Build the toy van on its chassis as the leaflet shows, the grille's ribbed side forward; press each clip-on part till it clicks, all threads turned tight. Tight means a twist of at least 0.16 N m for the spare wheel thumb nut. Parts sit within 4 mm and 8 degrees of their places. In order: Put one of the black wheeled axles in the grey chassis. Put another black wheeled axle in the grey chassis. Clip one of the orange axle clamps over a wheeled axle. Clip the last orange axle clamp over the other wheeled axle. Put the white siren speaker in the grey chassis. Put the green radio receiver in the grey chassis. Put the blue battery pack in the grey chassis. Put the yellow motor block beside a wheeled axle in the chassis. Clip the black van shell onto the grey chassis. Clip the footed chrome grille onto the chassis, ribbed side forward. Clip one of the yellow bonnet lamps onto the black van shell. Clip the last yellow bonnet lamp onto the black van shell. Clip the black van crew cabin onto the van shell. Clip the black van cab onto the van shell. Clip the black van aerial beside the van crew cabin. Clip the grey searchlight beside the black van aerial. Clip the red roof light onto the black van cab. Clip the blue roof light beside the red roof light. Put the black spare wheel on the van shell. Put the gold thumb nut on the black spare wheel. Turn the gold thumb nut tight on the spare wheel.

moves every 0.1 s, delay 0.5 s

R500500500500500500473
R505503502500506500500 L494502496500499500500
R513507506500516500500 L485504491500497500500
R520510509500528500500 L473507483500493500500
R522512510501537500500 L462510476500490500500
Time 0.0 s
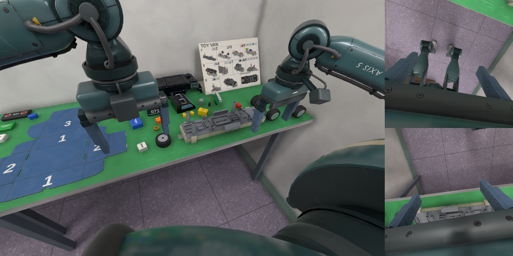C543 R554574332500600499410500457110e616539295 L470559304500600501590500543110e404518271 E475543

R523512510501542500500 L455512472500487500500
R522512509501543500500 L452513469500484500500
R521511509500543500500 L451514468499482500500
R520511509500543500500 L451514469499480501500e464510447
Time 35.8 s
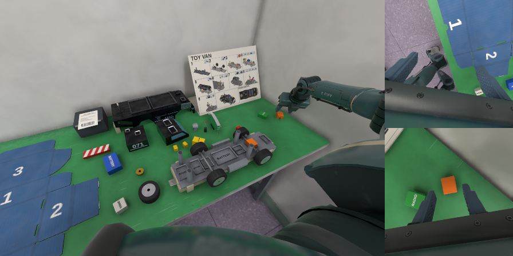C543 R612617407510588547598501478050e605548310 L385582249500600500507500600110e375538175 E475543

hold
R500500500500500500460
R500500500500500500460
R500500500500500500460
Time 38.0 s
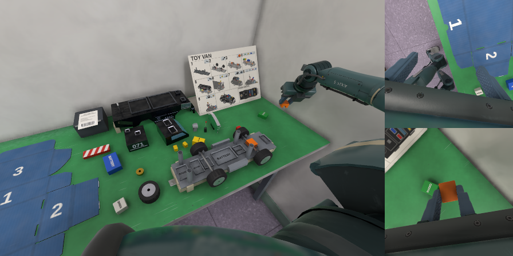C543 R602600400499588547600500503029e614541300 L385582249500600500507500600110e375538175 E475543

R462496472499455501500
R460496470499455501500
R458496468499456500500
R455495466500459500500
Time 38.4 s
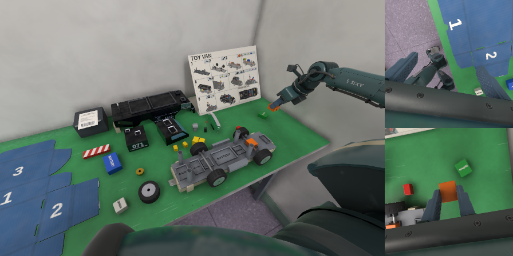C543 R584598389470588537578500563029e616540296 L385582249500600500507500600110e375538175 E475543

R453494464500462500500e492500513
R454494464499461500500e489500517
R457495465499459500500
R461495468499457500500
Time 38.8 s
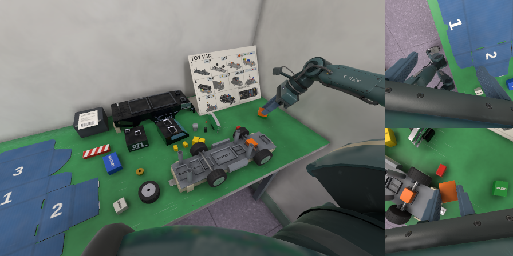C543 R568596376453588511523501597029e614541299 L385582249500600500507500600110e375538175 E475543

R466495470499456500500
R469495473499456501500
R470496474499456501500
R471496475499456500500e469501525
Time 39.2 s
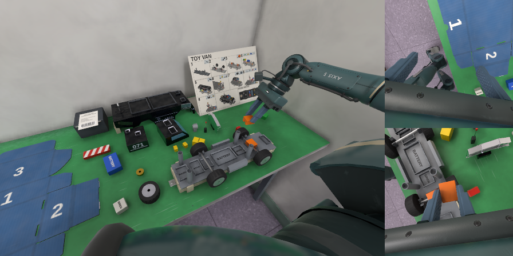C543 R549594361456588483465501594029e609542306 L385582249500600500507500600110e375538175 E475543

R471496475500456500500
R470496475500456500500
R469499476500457500500e460498522
R471506478499463500500e461492519
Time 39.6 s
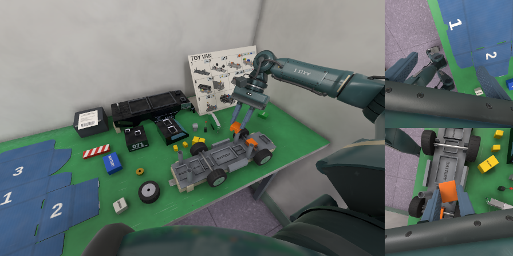C543 R535592348474587459416500554029e598544317 L385582249500600500507500600110e375538175 E475543

R475515481499471500500e467492514
R482524487500484500500e478500508
R488530492e487507504
R494533496
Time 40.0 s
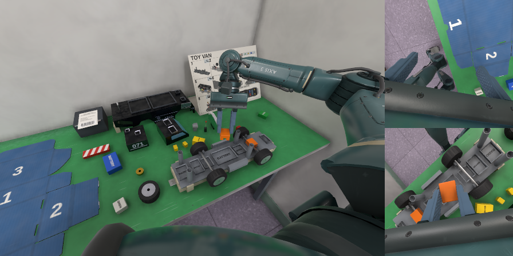C543 R522590337505587451400500491029e582544327 L385581249500600500507500600110e375538175 E475543

R498531499
R500525500
R500518500
R500509500
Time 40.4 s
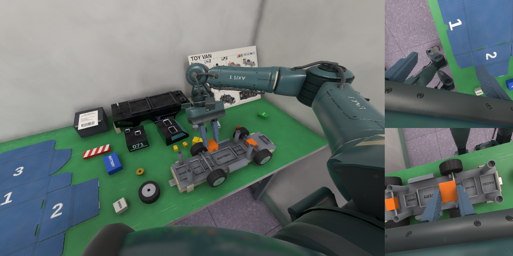C543 R513598330522587455410501457029e572544331 L385582249500600500507500600110e375538175 E475543

R500503500
hold
hold
R500501500
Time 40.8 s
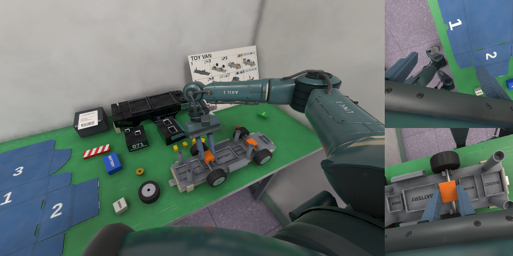C543 R512610330521587455409500458029e570548331 L385582249500600500507500600110e375538175 E475543

R500503501501499501500
R500505501
R500506500
R500506500
R500506500
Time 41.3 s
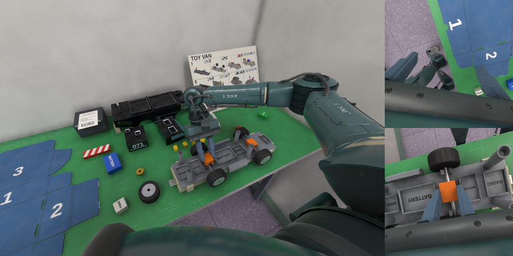C543 R512611330521587455409500458029e570549331 L385582249500600500507500600110e375538175 E475543

hold
hold
hold
R500505500
